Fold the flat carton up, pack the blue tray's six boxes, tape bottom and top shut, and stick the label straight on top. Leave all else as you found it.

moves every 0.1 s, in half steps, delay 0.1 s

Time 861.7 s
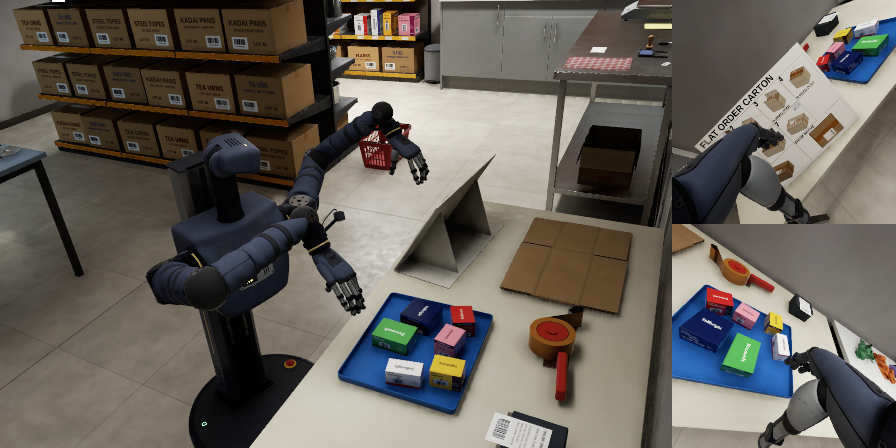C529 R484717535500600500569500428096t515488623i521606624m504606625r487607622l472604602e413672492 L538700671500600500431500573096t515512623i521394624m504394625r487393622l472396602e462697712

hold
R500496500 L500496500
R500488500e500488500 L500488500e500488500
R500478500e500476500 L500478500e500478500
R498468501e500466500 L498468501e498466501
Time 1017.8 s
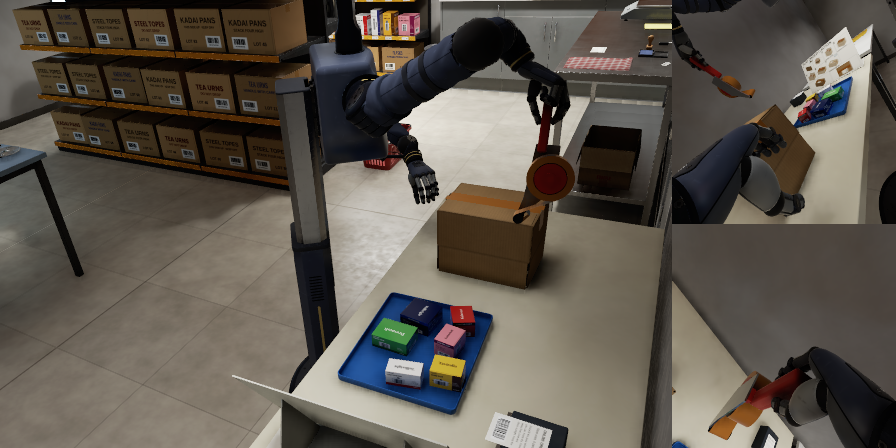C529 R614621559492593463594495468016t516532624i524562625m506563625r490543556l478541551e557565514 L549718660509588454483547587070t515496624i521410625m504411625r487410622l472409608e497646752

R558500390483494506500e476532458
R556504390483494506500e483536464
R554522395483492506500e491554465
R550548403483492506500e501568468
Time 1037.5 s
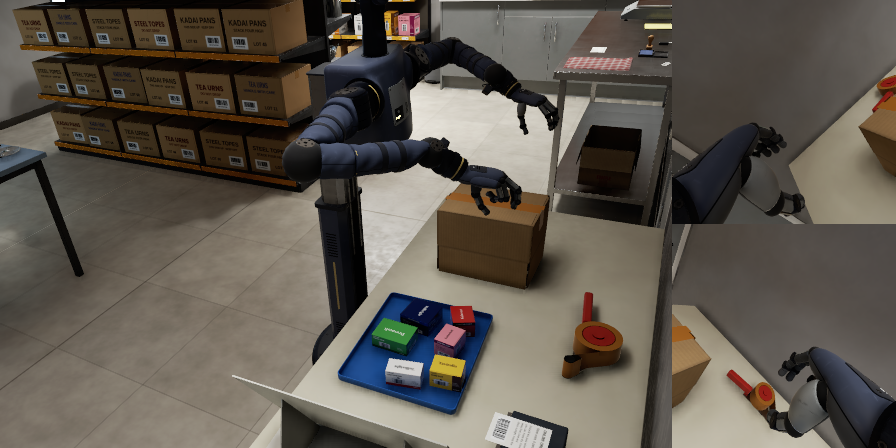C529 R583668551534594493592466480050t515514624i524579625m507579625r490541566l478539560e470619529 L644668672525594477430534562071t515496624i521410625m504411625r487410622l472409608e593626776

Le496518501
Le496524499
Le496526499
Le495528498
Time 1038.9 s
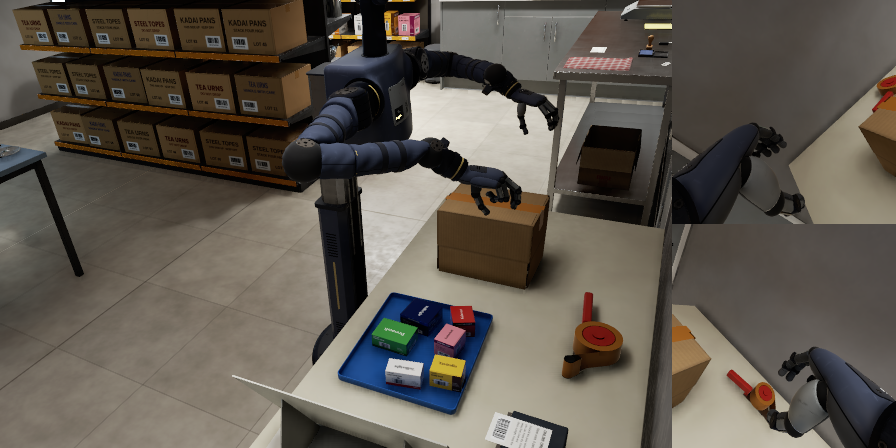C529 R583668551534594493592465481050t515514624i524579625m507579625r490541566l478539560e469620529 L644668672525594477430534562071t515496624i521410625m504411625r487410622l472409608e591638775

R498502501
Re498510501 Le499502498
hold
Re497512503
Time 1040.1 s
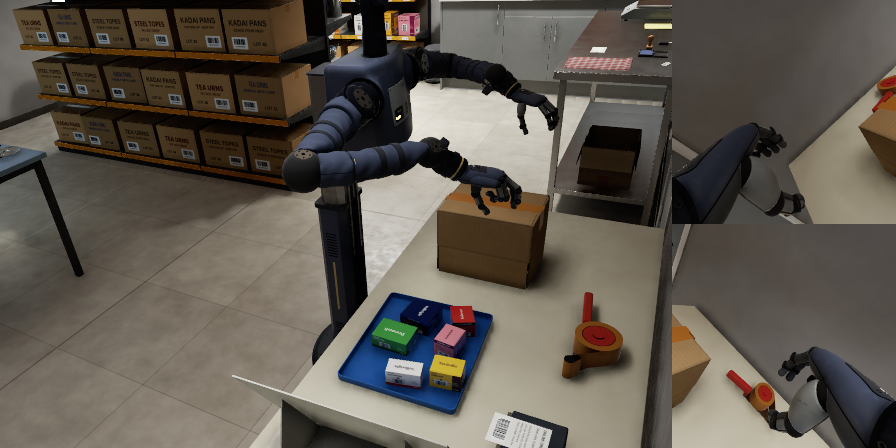C529 R583669551533594493592466480050t515514624i524579625m507579625r490541566l478539560e468626530 L644668672525594477430534562071t515496624i521410625m504411625r487410622l472409608e591640775

Re499518503
Re499524504
Re498528505
Re498536507
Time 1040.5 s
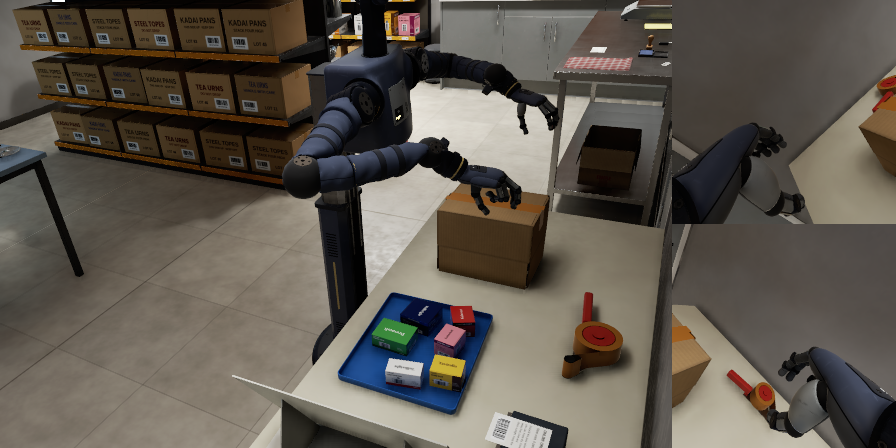C529 R583668551534594493592466481050t515514624i524579625m507579625r490541566l478539560e468631531 L644668672525594477430534562071t515496624i521410625m504411625r487410622l472409608e591640775

Re499540509
Re500548511
Re504560516
Re504564518
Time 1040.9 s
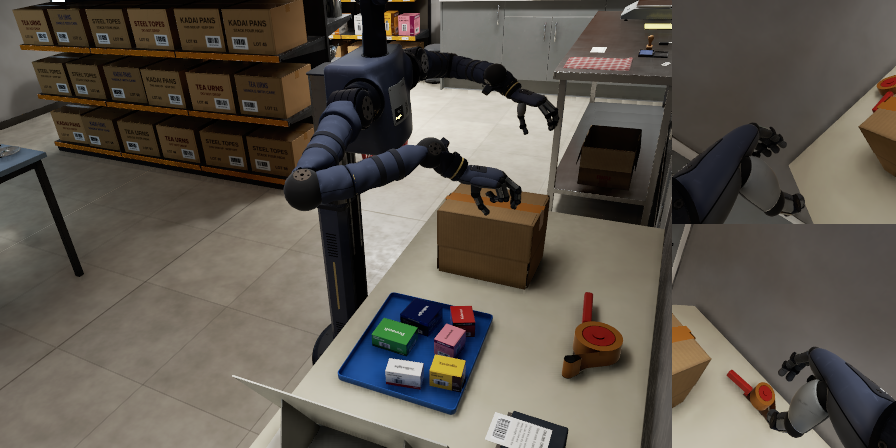C529 R583668551534594493592466480050t515514624i524579625m507579625r490541566l478539560e468642533 L644668672525594477430534562071t515496624i521410625m504411625r487410622l472409608e591640775

hold
hold
hold
hold
Lt500501500i500499500
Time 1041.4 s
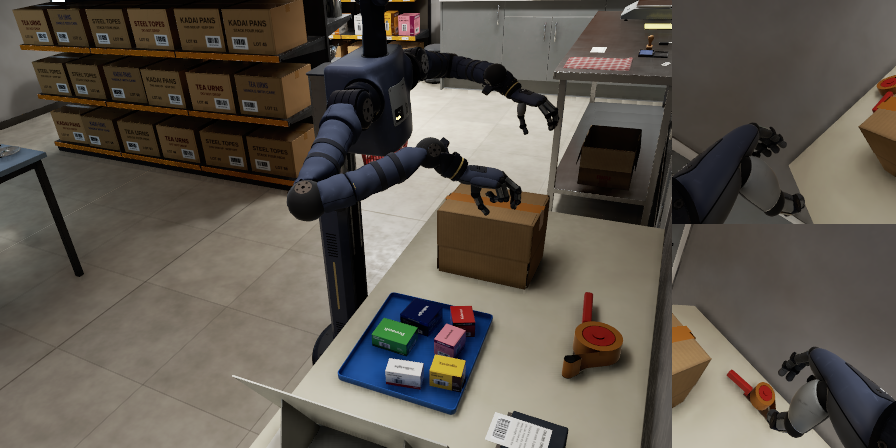C529 R583668551534594493592466480050t515514624i524579625m507579625r490541566l478539560e468646535 L644668672525594477430534562071t515496624i521410625m504411625r487410622l472409608e591640775

Lt500505501i501494501m501496501r500511498l501503501
Lt500511500i501490500m501490500r501532488l503525501
Lt500513499i502490500m502486500r502546465l507548486
Lt500510498i502491498m502488499r502535452l506545462
Li501494499r501515462l502523455
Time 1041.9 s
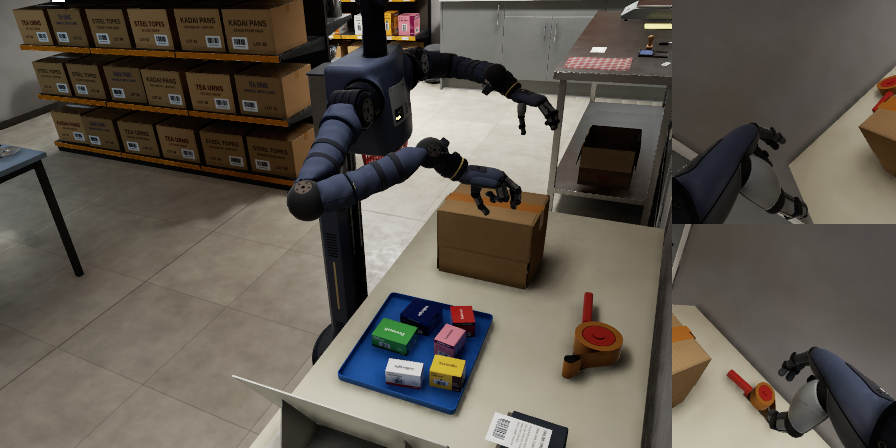C529 R583668551534594493592466480050t515514624i524579625m507579625r490541566l478539560e468646535 L644668672525594477430534562096t515509624i523398625m505398626r489454596l478450601e591640775

Lr501502482l500502471
Lt500501500m500499500l500499489
Lr500500498l501501497
R499516509510500498500 L492514495492500507500t500486501i500511501m500508500l501500496
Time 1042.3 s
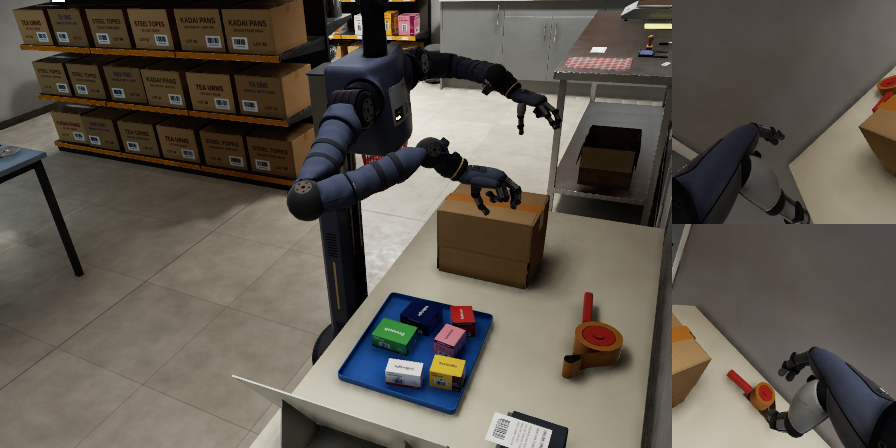C529 R583668551534594493592466480050t515514624i524579625m507579625r490541566l478539560e468646535 L644668672525594477430534562096t515512623i524394624m506394625r490460568l479461563e591640775

R498548529529500492500e477534523 L477546483477502519500t500484501i500516501m500512500l500499497
R495572544545500488500e465552538 L463572475466502529500t500487500i500513500m500512500
R492580550550500486500 L457580471461502533500t500488500i500512500m500512500
R492580548550500486500 L457580471461502533500t500493500i500511500m500512500
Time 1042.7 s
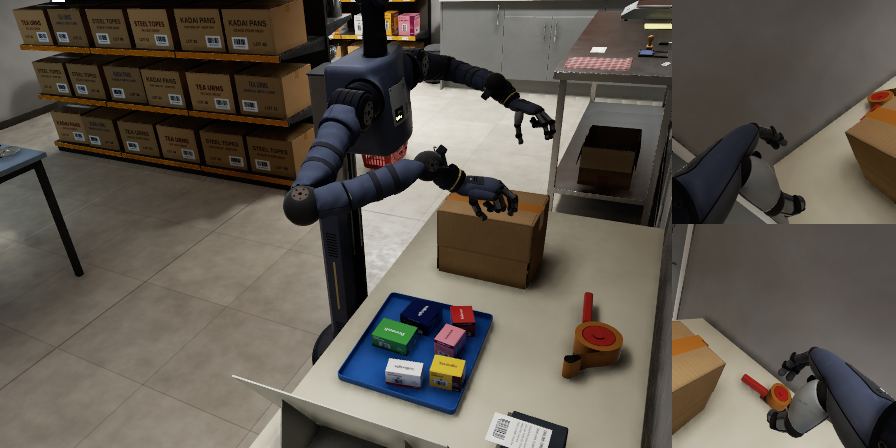C529 R582679558539591515590466472050t515514624i524579625m507579625r490541566l478539560e462655541 L637679667510591460425534557073t515496624i524410625m506407625r490460567l478461560e585646776

R494584549548500487500 L459582470462502535500t500493500i500506500m500512500
R494584549548500487500 L459582470462502535500t500495500i500504500m500505500
R495584551551500488500 L459584470461502533500t500500501i500501500m500499500
R496578546547500489500 L460578472462502531500t500493500i500505500m500503500r500499498l501500499
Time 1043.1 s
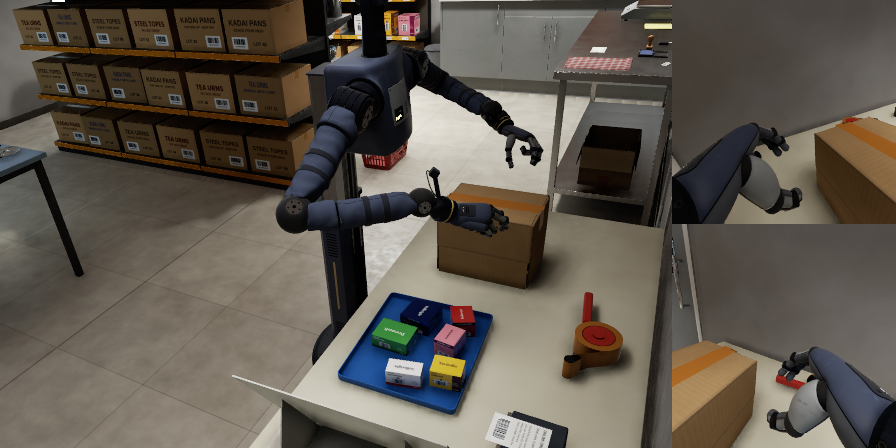C529 R581697570547575547587470460050t515514624i524579625m507579625r490541566l478539560e458662548 L627696659488575435418529549053t515487624i524420625m506419625r490460567l478461560e580657774

R497562537538500488500 L470562475469502526500t500498500i500501500m500503500r500499499l501500500
R498552529531502491500 L476552481476502522500t500493499i500504500m500504500
R498552524530502494500e545484467 L477552483478500521500t500501500i500499500m500501500r500500501e530510476
R496566536537500491500e548516487 L468566477471500525500t500502500m500499500e517538464
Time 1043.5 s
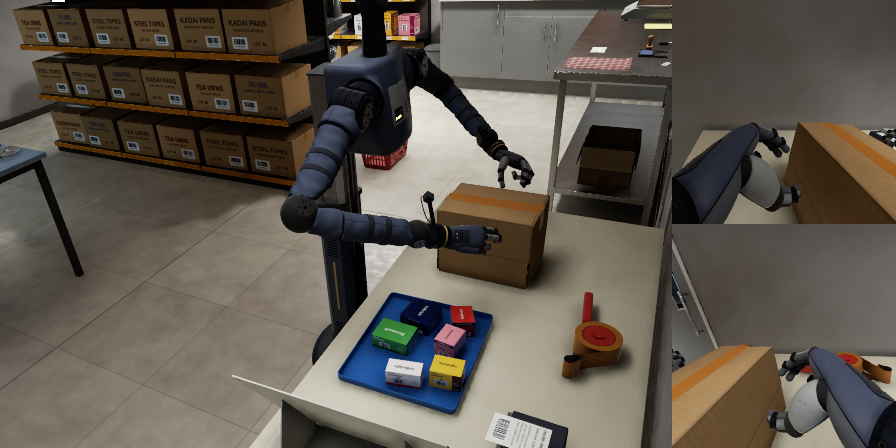C529 R581709579553555565584476452050t515514624i524579625m507579625r490541566l478539560e466658541 L620709654475555421413524544046t515483624i524423625m506421625r490460566l479461559e586658769

R493572545543500489500 L460574472468502529500m500499500e515552452
R493548534529498492500 L472548480477504519500i500499500e509536465
R497518514 L489516493492502507500e503512486
hold
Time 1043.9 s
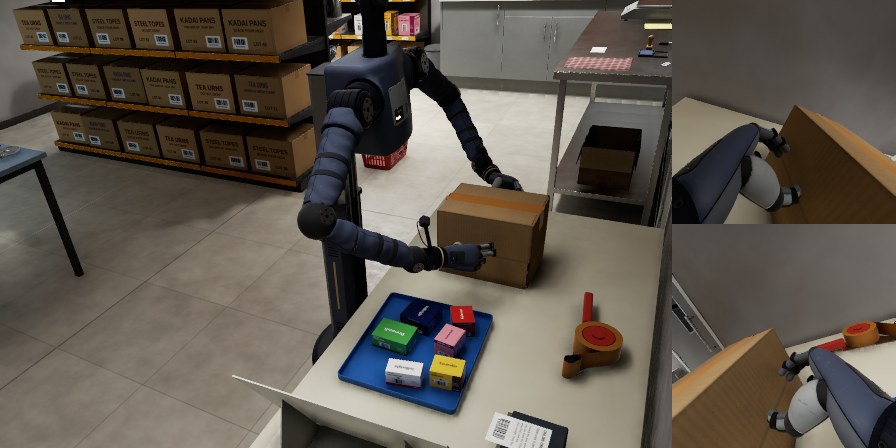C529 R580720586555535576583482447050t515514624i524579625m507579625r490541566l478539560e472664543 L614720649466535412411518541050t515485624i524421625m506421625r490460566l479461560e588665762

hold
hold
hold
R504500499 L502500499
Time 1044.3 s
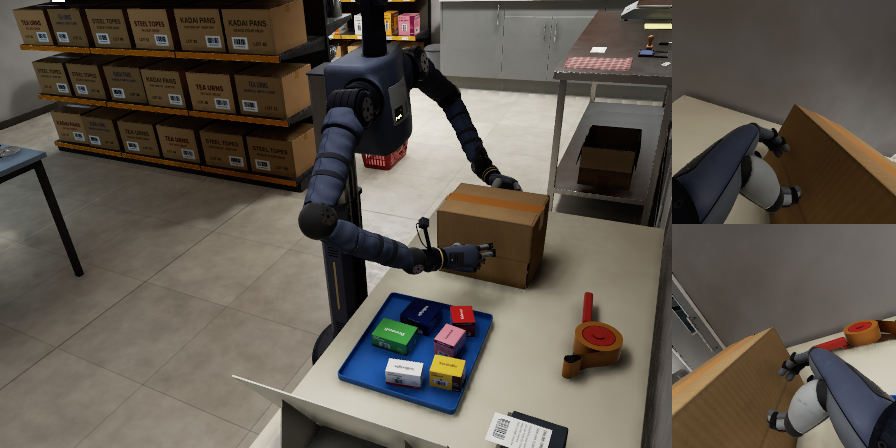C529 R580720586555535576583482448050t515514624i524579625m507579625r490541566l478539560e472664543 L614720649466535413411517541050t515485624i524421625m506421625r490460566l479461560e588665763

R504500499 L504500499
hold
hold
hold
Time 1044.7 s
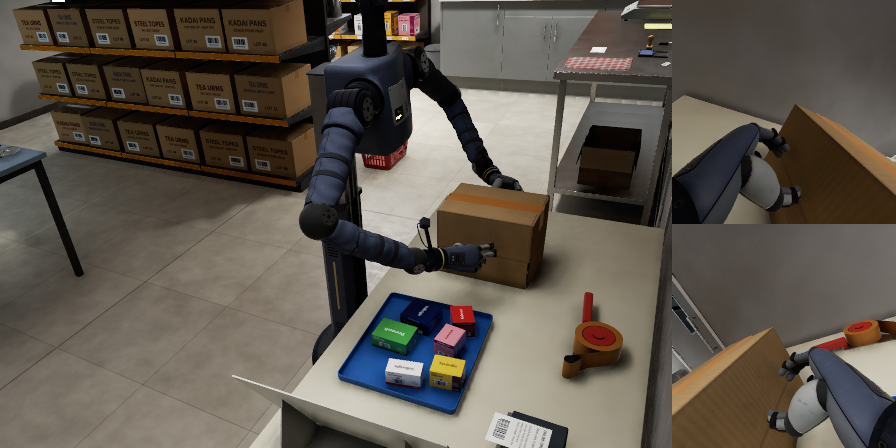C529 R580720586555536576583482448050t515514624i524579625m507579625r490541566l478539560e473664543 L614720649466535413411517541050t515485624i524421625m506421625r490460566l479461560e589665762

R506500511 L495500491
R511498519 L489500481
R513498525 L487500477
R513500523 L487500477
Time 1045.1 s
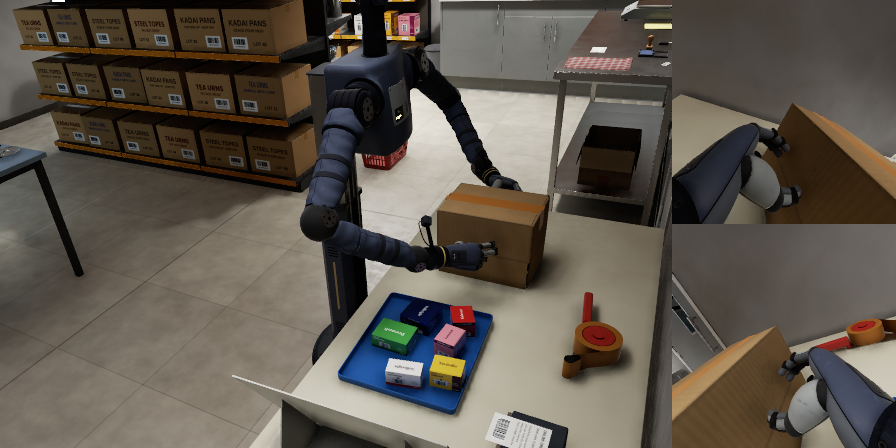C529 R582720589555536575583482448050t515514624i524579625m507579625r490541566l478539560e473666544 L613720646466535413411517541050t515485624i524421625m506421625r490460566l479461560e588667762

R513500523 L487498477
R512500521 L488500479
R507500514 L491500486
hold
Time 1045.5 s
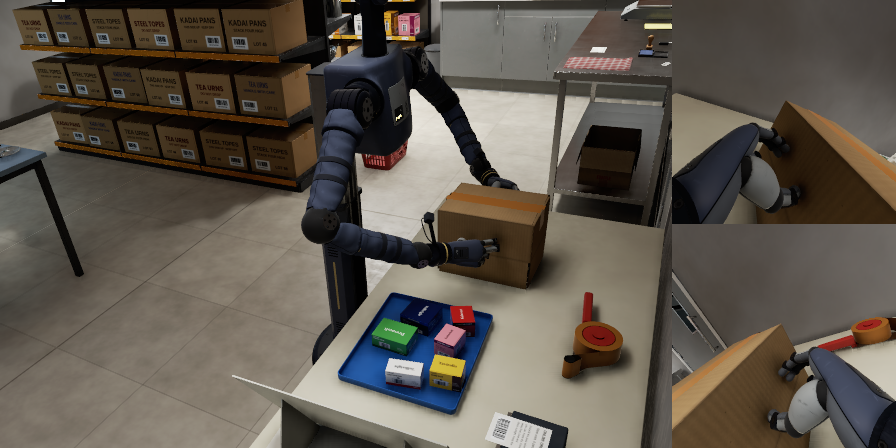C529 R584720592555536575583482447049t513515624i523580625m507579625r490541566l478539560e473669546 L611720643466536413411517542049t513485624i523421625m506421625r490460566l479461560e587669760

Rt502499501
Lt503501501
R505496513503500503500t503499501 L493496488501498504500t503502501
R507468512510502516500t503498501 L493468488508498516500t504502501
R507436514517502528500i501499500 L492436490515498529500
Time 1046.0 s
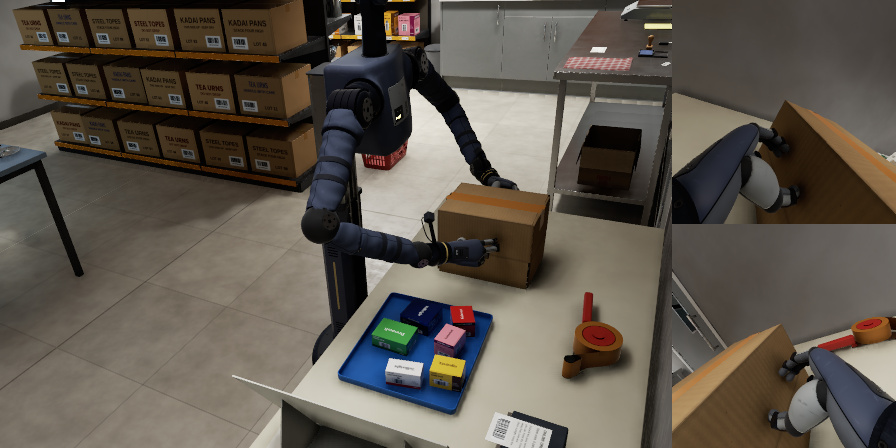C529 R584719592554536576584486447049t512515624i523580625m507579625r490541566l478539560e472668546 L611719642466537413410514542049t511485624i523422625m506421625r490460566l479461560e587668761

R502426516524498536500t506498501 L488428491519500540500t507502501
R497438516527498539500t508498501 L487440492521500546500t508502501i501499501
R500454513528500541500 L488454490519500546500t509502501i501498501
R502468512530502542500t509498501i502500501 L490466489518500549500t510502501i502498501
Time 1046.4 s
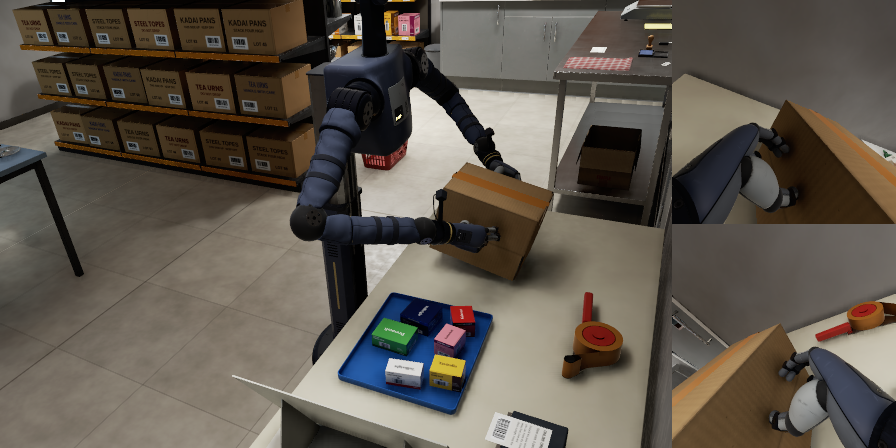C529 R583706593544537582583518448049t511515624i523579625m507579625r490541566l478539560e465669550 L610706643455538419410482541049t511485624i523422625m506421625r490460566l479461560e588662766

R504480511532504542500 L491478488516498550500t511502500i502498500
R503490514534506541500t510499500 L490490489516496550500t511503500
R504496516533506539500i501501500 L488498490516496550500t511503500
R502500516533506539500t510498500 L488502490516494550500t511504501i500499500
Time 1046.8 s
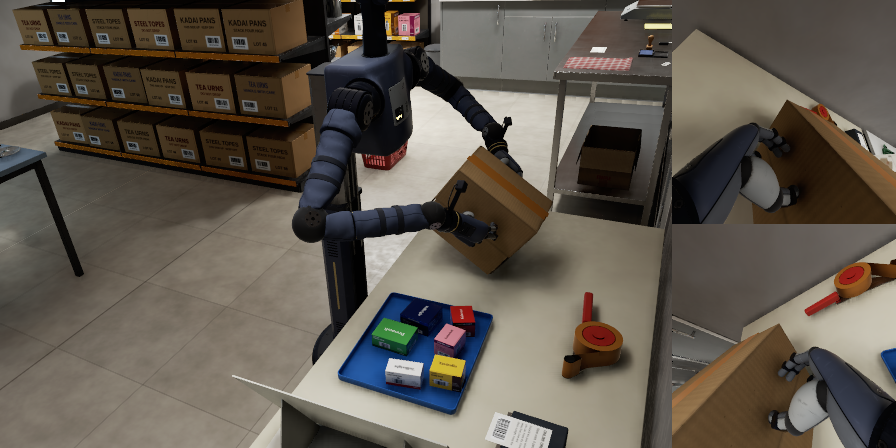C529 R582702593535530589571554454049t512515624i524579626m507579625r490541566l478539560e469669548 L610702643445530422423447535049t513484624i525420625m506421625r490460566l479461560e592659764

R502508516533508539500t510498501i501501500 L488508490516492550500
R502514516533512539500t510498501 L488514490516490550500t510504501e514510480
R502520516533514539500t511498501i499500500 L488520490516488550500t509504501i499500500
R502524516531516540500 L486526490517484547500i499501500
